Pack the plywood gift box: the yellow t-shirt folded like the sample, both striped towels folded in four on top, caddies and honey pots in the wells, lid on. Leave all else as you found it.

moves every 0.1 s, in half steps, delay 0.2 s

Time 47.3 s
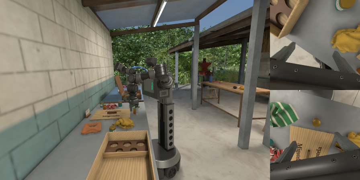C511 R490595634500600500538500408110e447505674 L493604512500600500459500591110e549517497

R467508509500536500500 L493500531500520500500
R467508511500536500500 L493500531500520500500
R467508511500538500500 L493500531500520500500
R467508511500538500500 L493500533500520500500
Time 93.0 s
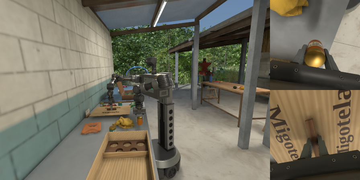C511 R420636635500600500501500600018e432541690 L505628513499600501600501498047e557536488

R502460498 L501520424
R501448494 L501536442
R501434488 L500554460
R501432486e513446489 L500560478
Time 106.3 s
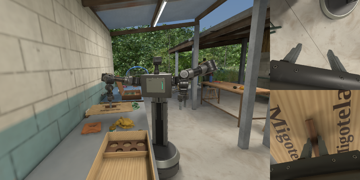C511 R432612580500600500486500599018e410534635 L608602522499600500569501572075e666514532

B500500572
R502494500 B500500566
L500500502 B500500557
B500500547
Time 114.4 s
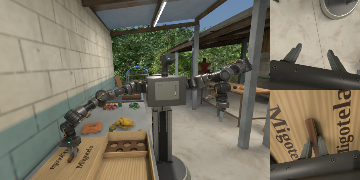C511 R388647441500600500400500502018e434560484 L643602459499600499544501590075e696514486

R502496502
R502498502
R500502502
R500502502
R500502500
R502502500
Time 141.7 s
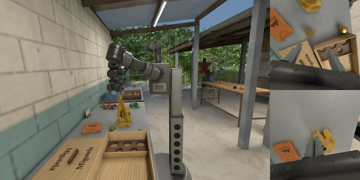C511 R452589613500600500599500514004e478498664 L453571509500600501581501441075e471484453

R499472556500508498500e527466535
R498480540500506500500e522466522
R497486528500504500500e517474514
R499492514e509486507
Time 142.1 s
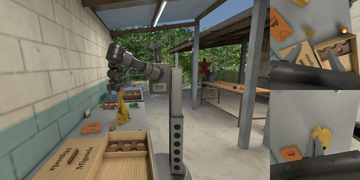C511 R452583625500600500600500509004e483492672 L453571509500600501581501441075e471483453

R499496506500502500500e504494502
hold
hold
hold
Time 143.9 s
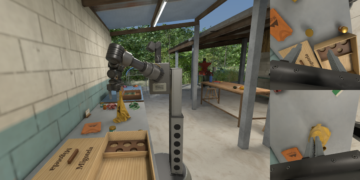C511 R451582626500600500600500507004e484488672 L453570509500600501581501441075e471482453

R500436500e504444500 L502436500e504444498
R500444500e502448500 L502444500e502448500
R500448500e500450500 L500448500e502450500
R500454500e500454500 L500456500e500454500
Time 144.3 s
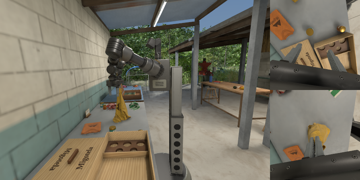C511 R451571626500600500600500507004e484478673 L453559509499600501581501441075e471471452

R500456500e500456500 L500456500e500456500
R500464500e498460500 L500462500e498460500
R502476500e496470500 L502474500e494468501
hold
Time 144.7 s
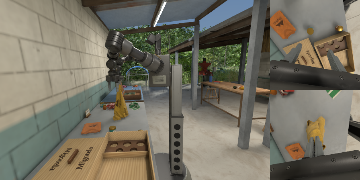C511 R451562626500600500600500507004e484469673 L453551509500600501581501441075e471463453

R500498500 L500500500
hold
hold
hold
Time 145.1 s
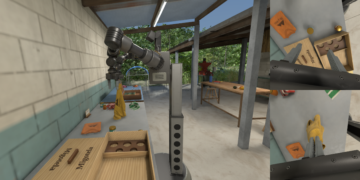C511 R451560626500600500600500507004e484467672 L453549509500600501581501441075e471461453

hold
hold
R501484494494500499500
R501468488486500499500
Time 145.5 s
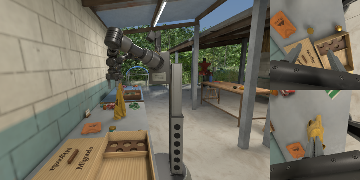C511 R451560626500600500600500507004e484467672 L453549509500600501581501441075e471461453

R500448482476500498500
R500434478468500497500
R500426476466502499500
R502424474464502499500
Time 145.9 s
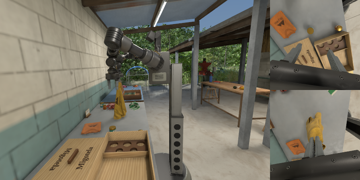C511 R451553624501599490600500507004e488465678 L453549509500600501581501441075e471461453

R501422472464500497500
R501422472464500497500
R499424472466504499500e531498535
R501424472466506499500
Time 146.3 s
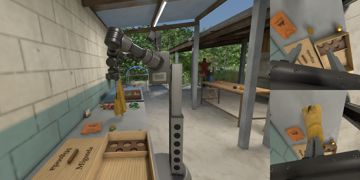C511 R451538619502594467600500507004e494465687 L453549509500600501581501441075e471461453

R501422470466508499500
R501422472466510501500
R501424472466512501500
R499424472466512501500
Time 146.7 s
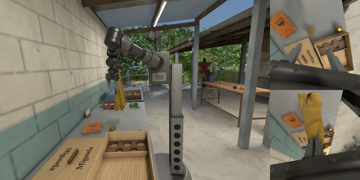C511 R451523613501585447600501503004e500466693 L453549509500600501581501441075e471461453

R499424472466510501500
R500424474466510501500
R500432478470510501500e518518522
R500444482476508500500e514512517
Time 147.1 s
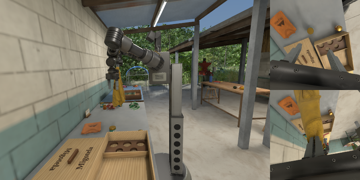C511 R451509608496571429600501495004e504470699 L453549509500600501581501441075e471461453

R499458486482506500500
R501470488486504501500
R501484494
hold
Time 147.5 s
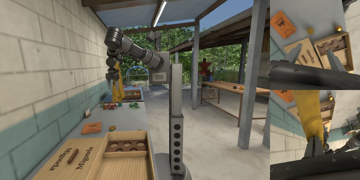C511 R451498604492559420600500490004e506472702 L453549509499600501581501441075e471461453

hold
hold
hold
hold
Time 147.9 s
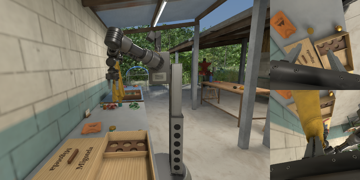C511 R451497604492557419599500490004e506473702 L453549509500600501581501441075e471461453

hold
hold
hold
hold
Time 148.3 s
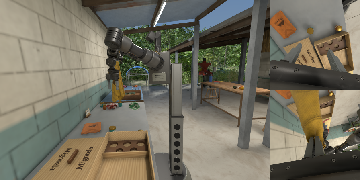C511 R451497604492557419599500490004e506473702 L453549509500600501581501441075e471461453

hold
hold
hold
hold
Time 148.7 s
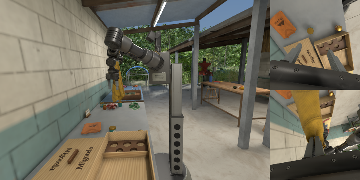C511 R451497604492557419599500490004e506473702 L453549509500600501581501441075e471461453

hold
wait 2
R500500500499496506500 L500504502502498498500
R500500500501492512500 L499508506504496496500
R500500502502486520500 L499514510509494495500
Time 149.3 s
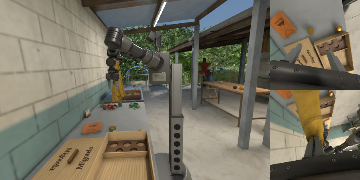C511 R451497604492557419600500490004e506473702 L453549509500600501581501441075e471461452

R500498504502482526500 L499516512513494495500
R500498504503480528500 L499520512513492495500
R500500504503480530500 L499520514513492495500
R500500502503478530500 L499520514513492493500
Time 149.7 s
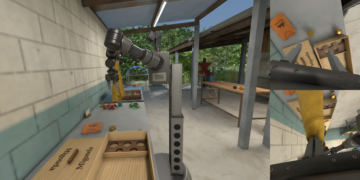C511 R451497605492557418599514500004e507472702 L453551511503600507583502444075e470465450

R500500504503478530500 L497520514515492493500
R500498504503478530500 L497520514513492493500
R502500504503478530500 L497520514513492493500
R502500504503478530500 L499518514513492493500
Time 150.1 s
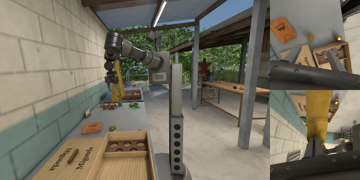C511 R451497605492557419594531513004e507472702 L453555514506599515586503449075e470469448

R502500504503478530500 L499518514515492495500
R502500504503478530500e508490503 L499520514513492495500
R502500504503478530500 L499520514513492493500
R500500504501478530500 L499520514513492493500
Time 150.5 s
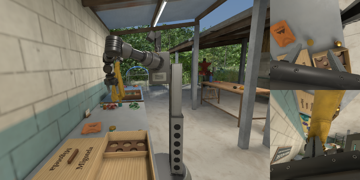C511 R451497606492558419581551528004e508470703 L452559517509596525589503454075e470475445

R500498504501478530500 L497520514515492493500
R500498504503480530500 L497518514513492495500
R500500504503480530500 L497518514513492493500
R502500504503478530500 L499518514513492493500
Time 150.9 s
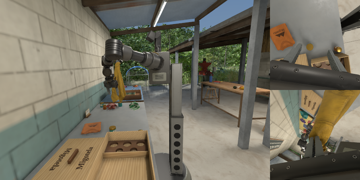C511 R451497607492557418564565540004e509469703 L451563519512593534591503459075e470480443

R502500504503478530500 L499520514515492493500
R500498504503478530500 L497518514513492495500
R500500504503478530500 L497518514513492493500
R500500504503478530500 L497518514513492493500
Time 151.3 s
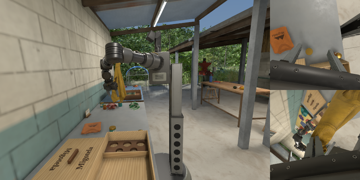C511 R451497607492557419546575548004e510469703 L451566522514590541593502464075e471484441

R502500504503478530500 L497518514513492493500
R502498504501478530500 L499518514513492495500
R502498504501480530500e510492503 L498518516515492495500
R499500506501480530500 L498520518515492495500e503518494
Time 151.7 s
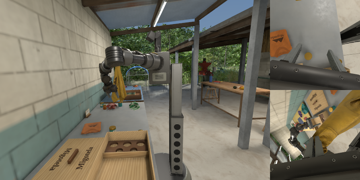C511 R451497608492558419520581556004e510468704 L450570525516585550595501470075e471490439

R499500506501480530500 L500520520512492497500e500518496
R499500506501478530500 L502520522512494497500
R501500506501478532500 L502520526512494499497
R501500506499478532500 L500520526512494499500
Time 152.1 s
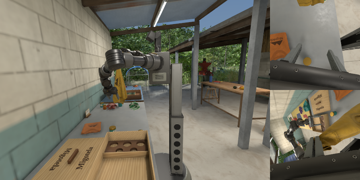C511 R451497609492557418495582557004e512467704 L450574528515580558597501475075e472495439

R499500506499480530500 L500518524512494499500
R499500506499480530500 L502520522512494497500
R499498506501478530500 L502520522512494497500
R501498506501478530500 L502520524512494499500
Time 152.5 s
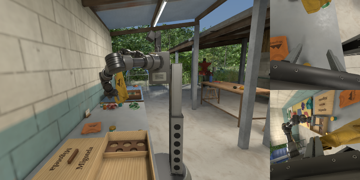C511 R451498610492555417470578555004e513467705 L450578533513575565598501478072e471500439

R501498506501478530500 L500518524512494499500
R501500506499480530500 L502520524512494499500
R499500506499478532500 L502520524512494499497
R499500506499478532500 L502520524512494499497
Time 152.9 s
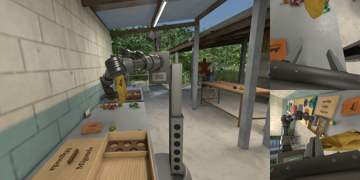C511 R451497611493554416448569549004e514467706 L450582538512569571598501482072e471506439

R499500506499478530500 L500518524512494497500
R501498506499480530500 L500520522512494497500
R501500506501480530500 L502520522512494497500
R501500506501478530500 L502520524512494499500
